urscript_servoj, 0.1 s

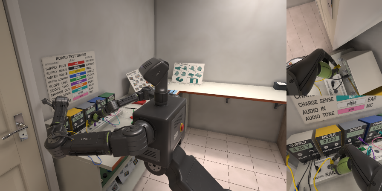R joints 85 39 -94 108 32 -58 131, 584 -57 86, 33 62 -72, 88 -47 0, 1, tips 13 35 124, 16 57 126, 6 45 64, -10 43 57, -21 41 52. L joints 82 26 -65 77 64 -95 154, 632 124 130, 45 -57 -69, 5 -75 66, 1, tips 16 -35 124, 16 -58 125, 7 -45 64, -10 -43 56, -22 -42 51. Torso joints 295. Base. Camera -290 741 665, 46 -83 -32, -88 -47 -2
servoj([1.4795, 0.6756, -1.6408, 1.8767, 0.5547, -1.0134, 2.2921]) # right
rq_move(252) # right
set_thumb([0.013, 0.035, 0.124]) # right
set_index([0.016, 0.057, 0.126]) # right
set_middle([0.006, 0.045, 0.064]) # right
set_ring([-0.010, 0.043, 0.057]) # right
set_little([-0.021, 0.041, 0.052]) # right
servoj([1.4330, 0.4592, -1.1426, 1.3455, 1.1184, -1.6603, 2.6800]) # left
rq_move(252) # left
set_thumb([0.016, -0.035, 0.124]) # left
set_index([0.016, -0.058, 0.125]) # left
set_middle([0.007, -0.045, 0.064]) # left
set_ring([-0.010, -0.043, 0.056]) # left
set_little([-0.022, -0.042, 0.051]) # left
set_torso([0.295])
set_base([0.000, 0.000, 0.0000])

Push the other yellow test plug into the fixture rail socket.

servoj([1.4687, 0.6291, -1.6307, 1.8125, 0.5949, -0.9931, 2.2812]) # right
rq_move(255) # right
set_thumb([0.014, 0.045, 0.121]) # right
set_index([0.017, 0.047, 0.123]) # right
set_ring([-0.011, 0.043, 0.056]) # right
set_little([-0.021, 0.042, 0.051]) # right
rq_move(254) # left
set_thumb([0.017, -0.043, 0.122]) # left
set_index([0.017, -0.051, 0.123]) # left
set_middle([0.007, -0.045, 0.063]) # left
set_base([0.000, 0.000, 0.0001])
